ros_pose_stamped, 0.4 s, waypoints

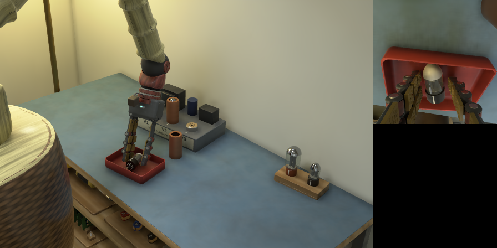R 549 26 833, -43 -6 -90, 14 -99 0, 42. Camera -420 -801 1658, 72 49 -49, 56 -83 1
pose: {position: {x: 0.5489, y: 0.0258, z: 0.8327}, orientation: {x: 0.972, y: 0.067, z: -0.224, w: 0.016}}
gripper: {position: 0.0421}

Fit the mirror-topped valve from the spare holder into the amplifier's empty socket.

pose: {position: {x: 0.5487, y: 0.0257, z: 0.8460}, orientation: {x: 0.972, y: 0.067, z: -0.223, w: 0.016}}
gripper: {position: 0.0470}
